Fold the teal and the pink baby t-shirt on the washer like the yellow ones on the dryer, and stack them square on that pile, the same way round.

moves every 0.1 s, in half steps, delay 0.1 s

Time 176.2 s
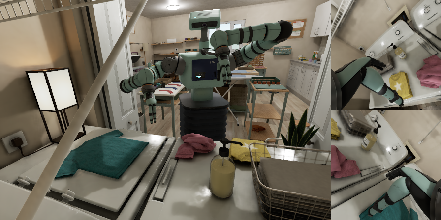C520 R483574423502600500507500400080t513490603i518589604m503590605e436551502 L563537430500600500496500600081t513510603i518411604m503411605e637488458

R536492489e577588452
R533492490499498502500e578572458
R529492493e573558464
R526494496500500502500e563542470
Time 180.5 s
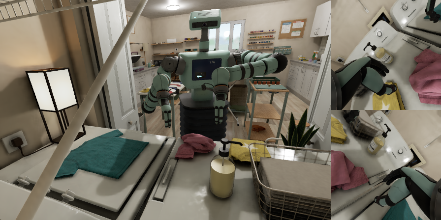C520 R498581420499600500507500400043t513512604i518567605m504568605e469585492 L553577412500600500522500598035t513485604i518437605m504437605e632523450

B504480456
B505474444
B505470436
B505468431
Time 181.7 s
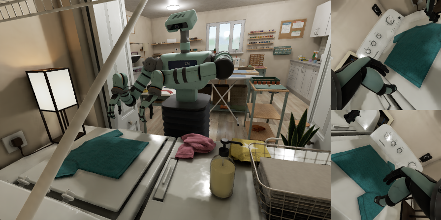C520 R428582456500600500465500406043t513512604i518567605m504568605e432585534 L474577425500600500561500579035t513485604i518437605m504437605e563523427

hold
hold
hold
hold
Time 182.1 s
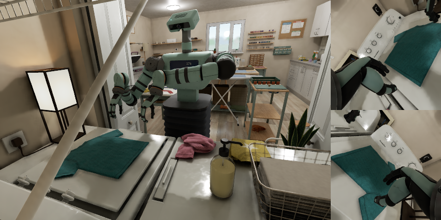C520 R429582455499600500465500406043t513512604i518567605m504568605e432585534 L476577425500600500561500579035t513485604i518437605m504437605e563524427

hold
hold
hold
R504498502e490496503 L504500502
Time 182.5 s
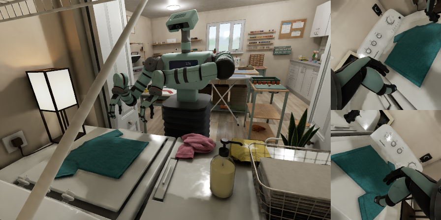C520 R428582456499600500465500406043t513512604i518567605m504568605e432585534 L475577425500600500561500579035t513485604i518437605m504437605e563524427

R501512502e460484517 L501512502e499526498
R500530500e431476529 L501530502e499552496
R500542500e424474530 L501542502e501566494
R501542502e429470526 L500544500e499566493
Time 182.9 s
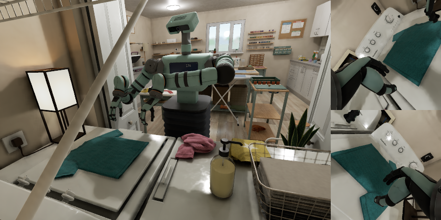C520 R428587455499600500465500406043t513512604i518567605m504568605e424582538 L475582425500600500561500579035t513485604i518437605m504437605e563529427

R501534502e435464518 L503536500e499560493
R497506502 L492504506e498498501
R499510506500500497500
hold
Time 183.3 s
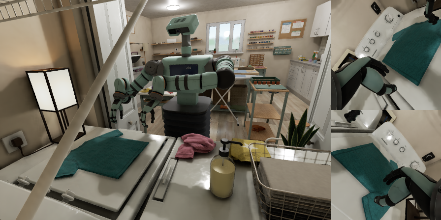C520 R429589455500600500465500406043t513512604i518567605m504568605e420581539 L475584425500600500561500579035t513485604i518437605m504437605e563534426

hold
R500498503
Re511510494
Re533534484
Re556550473
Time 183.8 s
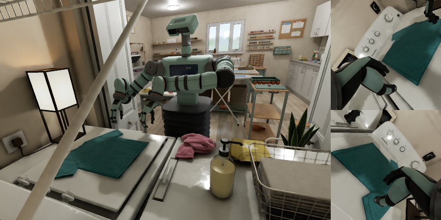C520 R429589455500600500465500406043t513512604i518567605m504568605e421582539 L475584425500600500561500579035t513485604i518437605m504437605e563534426

Re566552468
Re569546465
Re565538466
hold
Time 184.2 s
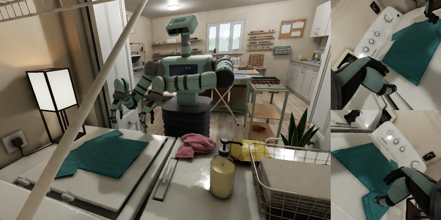C520 R429589455500600500465500406043t513512604i518567605m504568605e434593533 L475584425500600500561500579035t513485604i518437605m504437605e563534426

hold
hold
R501504504t500504500i500496500m500496500 L498506504t500496500i500503500m500503500
R498510507t500505500i500495500m500495500 L498514504500498500500t500495500i500505500m500504500
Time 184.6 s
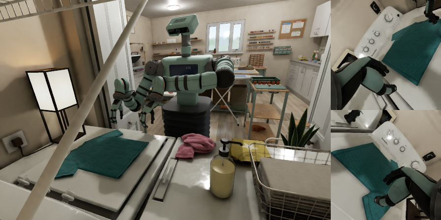C520 R429589455500600500465500406043t513512604i518567605m504568605e438595531 L475584425500600500561500579035t513485604i518437605m504437605e563534426

R496514508t500505500i500495500 L498520504500496500500m500504500
R495518509t500501500i500499500m500500501 L497524505500496500500t500496500m500501500
R493522511t500510499i500494499m500497500e512510518 L493528508500496500500t501485496i500509498m500504499
R490524510498502501500t500501500i500498500m500498500 L491532507500496500500t500497500i500502500m500501500
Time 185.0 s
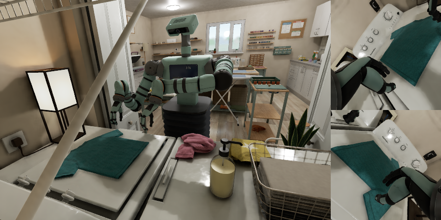C520 R428593457500600500465500406034t513516604i517563605m504564605e439596534 L474589426500600500559500580026t513480604i518442605m504441605e561537427

R492526512t500507499i500494499m500496499 L491534507500496500500t501491497i500507498m500504499
R490528513500502500500t500497500i500501500m500499500 L492534506498494501500t499507502i500496501m500499501
R490528513 L492536509498494501500
R490528513i500503501 L492536509500494500500
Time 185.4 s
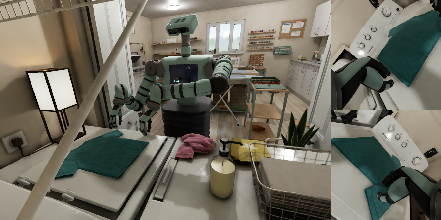C520 R425599459500600500464500407025t513521604i517558605m504561605e441598540 L472597427500600500556500583014t514472603i518447604m504444604e557541429

R492526512501502502500 L492534506500496500500
R493524511 L492532506498496501500
R493522511 L495530507500496500500
R493520511 L495524507501496502500
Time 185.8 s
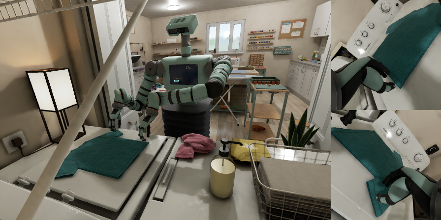C520 R422606461500600501463500407031t513518604i518561606m504561605e443599545 L469605429500600500553500585024t512479605i518442605m504442605e554547432

R495516509498502501500 L497520505501496502500
R498512507 L497516505
R500504503 L500508503498498501500
hold
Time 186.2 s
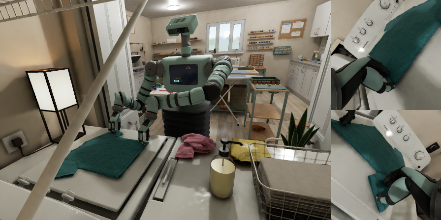C520 R421610463499600500462500408031t513518604i518561606m504561605e444600549 L468610430500600501551499586024t512479605i518442605m504442605e552550434

hold
hold
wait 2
L504494502
hold
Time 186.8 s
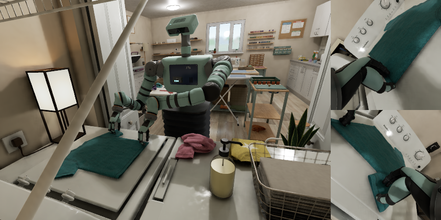C520 R421611463499600500462500407031t513518604i518561606m504561605e444600549 L468611430500600500551500586024t512479605i518442605m504442605e551551434

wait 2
R503498500
R504500502 L504500502
R502502503 L504502502
R501502502 L503504500
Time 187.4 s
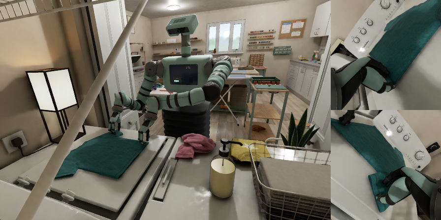C520 R421611463499600500462500407031t513518604i518561606m504561605e444600549 L468611430500600500551500586024t512479605i518442605m504442605e552551434

R503502500 L503504500
R503502500 L501502502
R503502500 L501502502
R501502502t500500501 L504504502
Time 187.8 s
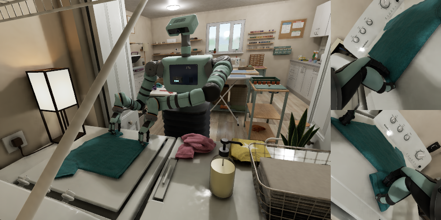C520 R421612463499600500462500407031t513518604i517561606m504561605e444600549 L468612430500600500551500586024t512479605i518442605m504442605e552551434

L504504502
hold
L501504502502500499500
Rt500499500
R503504500
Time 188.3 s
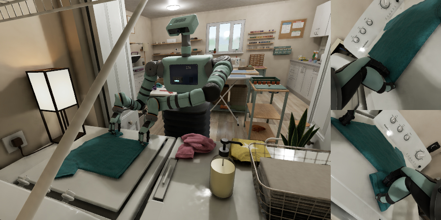C520 R421612463499600500462500407030t513518605i517561606m504561605e444600549 L468612430500600499551501586024t512479605i518442605m504442605e552552435

Ri501500499
hold
Rt501503500i500495500m500496500 Lt500494500i500503501m500503501
R501502502t501505500i500497500m500495500 Lt500493500i500504500m500504500
Ri500496500 Li500505500m500505500
R500502500t501505500i500496500m500495500 Lt500494500i500506500m500505500
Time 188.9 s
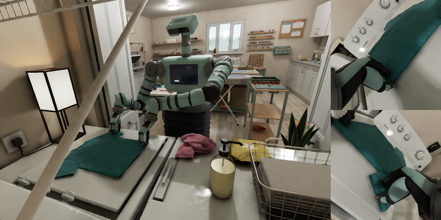C520 R421612463499600500462500407026t512519604i518558605m504558605e444600549 L468612430500600499551501586018t512475605i518444606m504444605e551551435

Rt500504500m500495500 Lt500495500i500505500m500505500
Rt500504500i500496500m500495500 Lt500495500i500506500m500505500
Rt500504500i500496500m500495500 Lt500494500i500506500m500505500
Rt500504500i500496500m500495500 Lt500494500i500506500m500505500
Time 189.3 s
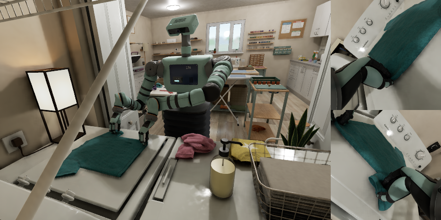C520 R421612463499600500462500407018t512523604i518554605m504553605e444600549 L468612430500600499551501586006t513469605i518450606m504450605e551551435

R501500502t500505500i500496500m500495500 Lt500494500i500506500m500505500
R501502502t500505500i500496500m500495500 Lt500493499i500507499m500505500
Rt500505500i500496500m500495500 Li500502499m500506500
Rt501505500i500496500m500495500 L503504500t500496499m500506500
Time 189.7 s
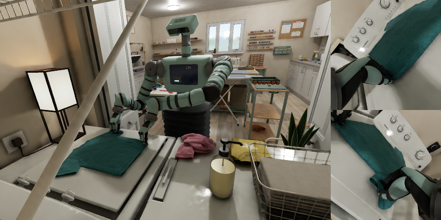C520 R421612463499600500462500407008t512528605i518549605m504547605e444600549 L468612430500600500551501586000t513466606i518454606m504455606e551551435

Rt501505500i500496500m500495500 Lt501483495i499510496m500504498
Rt501506500i500496501m500494500 Lt503468486i498520491m501508495
Rt500507500i500495500 Lt506456475i497527485m501512492
R500502500t500502499i500494499m500495499 Lt507455473i497527484
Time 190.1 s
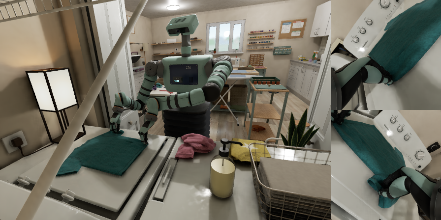C520 R421612463499600500462500407001t512530605i518545606m504542606e444600549 L468612430500600500551500586000t512467606i518458606m504458605e551551435

Rt501508498i499496499m500496498
Rt502524491i498486494m501491495 L501504502t507461475i497522486
R501502502t505537482i497479489m501487492
Rt506543474i497474484m501484490
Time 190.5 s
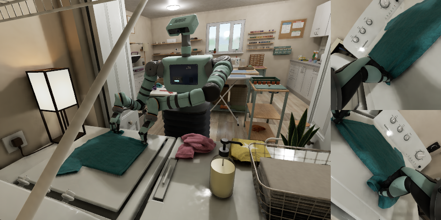C520 R421612463499600500462500407000t512530606i518543606m504541606e444600549 L468612430500600500551500586000t511459604i518462604m503458605e551551435

Ri497475485
hold
L503506500
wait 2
R501504502 L503504500
hold
R501502502
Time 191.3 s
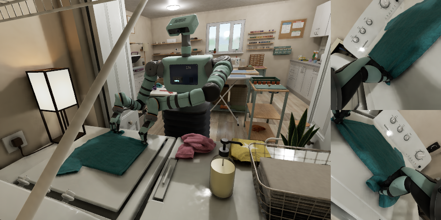C520 R421612463499600500462499407000t512532605i518541605m503541606e444600549 L468612430500600500551500586000t511458604i518462604m503458605e551551435

Lt508464477
L503506500
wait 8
R501496502 L504498502
R501490502 L504492502
R502484503 L505488503
R508482507 L508484507
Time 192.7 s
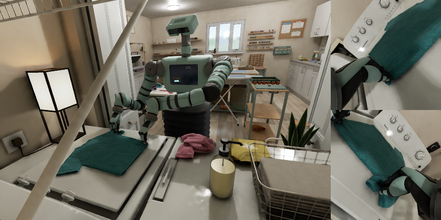C520 R421611463499600500462500407000t512532605i518541605m503541606e444600549 L468612430500600500551500586000t511457604i518462604m503458605e552551434

R510484510 L510484510
R513486513 L512486511
R514490514 L514490514
R514492514 L515492516
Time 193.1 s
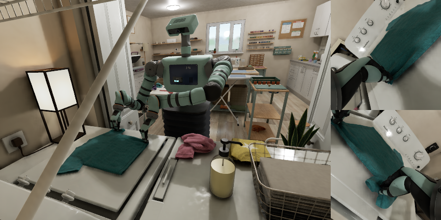C520 R422609465499600500462500408000t512532605i518541605m503541606e444600550 L469609431500600500551500586000t511457604i518462604m503458605e553550433

R513494513 L514494514
R512496511 L510496512
R509496508 L508498507
L505498503
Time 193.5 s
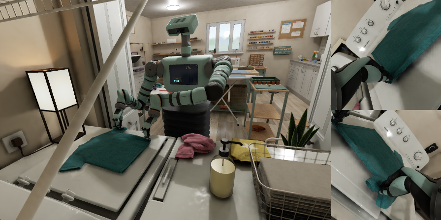C520 R424608467499600500462500408000t512532605i518541605m503541606e445600552 L472608434500600500551500586000t511457604i518462604m503458605e554550433

hold
hold
hold
R507498505 L507496505
R510498510 L512496511
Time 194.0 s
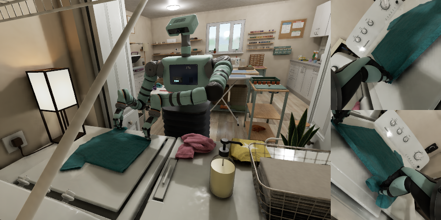C520 R425608468499600500462500407000t512532605i518541605m503541606e445600552 L472609435500600500551500586000t511457604i518462604m503458605e555550433

R514496514 L515498516
R517496515 L519498518
R518498516 L521498519
R519498518 L522498521
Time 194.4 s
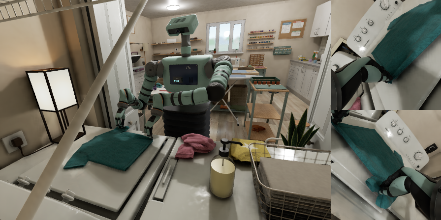C520 R428608471499600500462499407000t512532605i518541605m503541606e446601554 L475609438500600500551500586000t511457604i518462604m503458605e556551432

R522498518 L523496522
R522498518 L524496524
R521498519 L523498525
R521498519 L522498524
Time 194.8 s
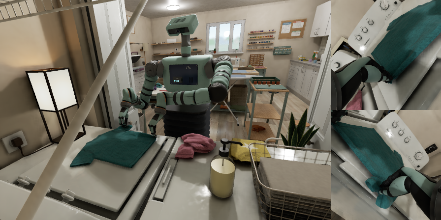C520 R432608474499600500462500407000t512532605i518541605m503541606e449601558 L480608443500600500551500586000t511457604i518462604m503458605e559551431

R519498518 L521498519e505496496
R518498516 L519498518
R516498513 L517496515
R513496510 L513496513
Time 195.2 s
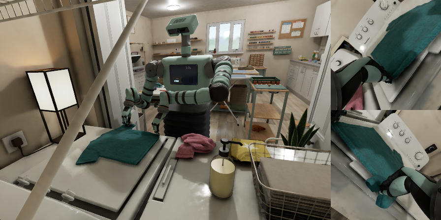C520 R435608478499600500462499408000t512532605i518541605m503541606e452602562 L484609447500600500551500586000t511457604i518462604m503458605e560551431

hold
hold
hold
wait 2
R502492499502500499500 L503494500502500499500
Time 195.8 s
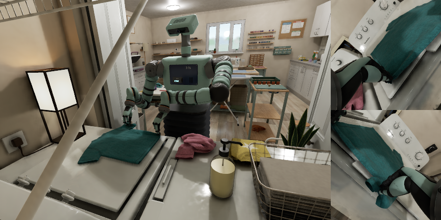C520 R436608479499600500462500408000t512532605i518541605m503541606e453602563 L484608448500600500551500586000t511457604i518462604m503458605e560551431

R499484496503500498500 L502492499503500498500
R499480493506500498500 L500492497504500499500
R500480490506500498500 L501490494504500499500
R497480487506500498500 L499490493506500498500
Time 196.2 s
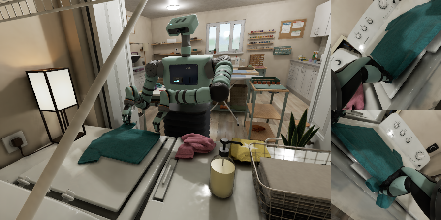C520 R436606478501600503462503408000t512532605i518541605m503541606e451602559 L484608448501600502551497586000t511457604i518462604m503458605e560551430

R496478485506500498500 L499490493507500497500
R493476482506500498500e483496453 L500488490507500497500
R491474479509500498500e482494448 L498488488506500498500
R490476475509500498500 L497490487509500498500
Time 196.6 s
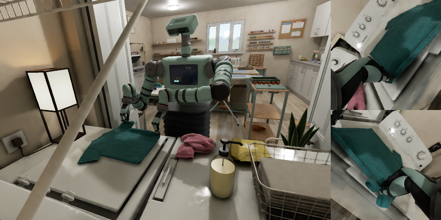C520 R435602474503600507462508408000t512533605i518541605m503541606e447601550 L484606446504600507551492586000t511457604i518462604m503458605e561549430

R490478472507500497500 L496490485510500497500
R489480468507500497500 L496492485510500497500
R490484465510500497500e458472457 L495492484507500497500
R488488463510500497500e450464463 L495494481507500497500
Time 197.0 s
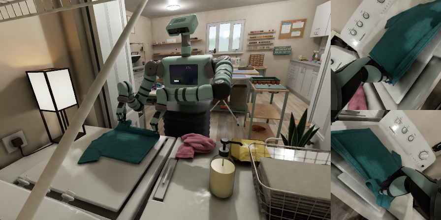C520 R432598468505599514462515408000t512533605i518541605m503541606e441598539 L483604443506599514550485585000t511457603i518462604m503458605e561548429

R486490463509500495500e462470462 L494496479510500497500
R484496461507500497500 L494498479510500497500
R486500460507500497500 L495498481509500495500
R488504463509500495500 L496500483507500497500
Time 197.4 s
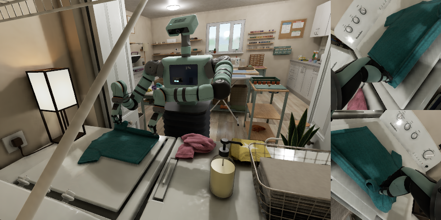C520 R428597460508597522463523410000t512533605i518541605m503541606e433592531 L481604438509597521550477584000t511457603i518462604m503458605e561547429

R490508465509500495500 L496502483509500498500
R489512468507500497500 L495504484510500497500
R489514470506500498500 L496504485507500497500
R490516475506500498500 L497506487507500497500
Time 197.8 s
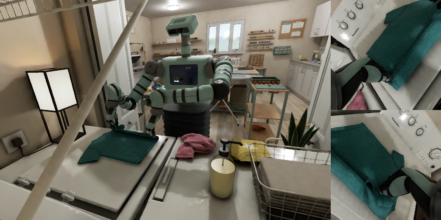C520 R425599452512595529464531412000t512533605i518541605m503541606e432588522 L479605434512595529549469582000t511457603i518462604m503458605e560548430

R493518478507498499500 L498506488507500497500
R495518481507500499500 L498506491506500498500
R496516485506500498500 L499504493506500498500
R498514488505500496500 L501504494506500498500
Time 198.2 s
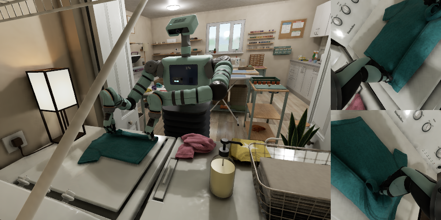C520 R423604446513593534465537414000t512533605i518541605m503541606e433586517 L478607432515593534548464580000t511457603i518462604m503458605e558549431

R500514490506500498500 L501504494506500498500
R499514493504500499500 L500504497504500499500
R499510496503500500500 L502504499504500499500
R502504499 L502500499
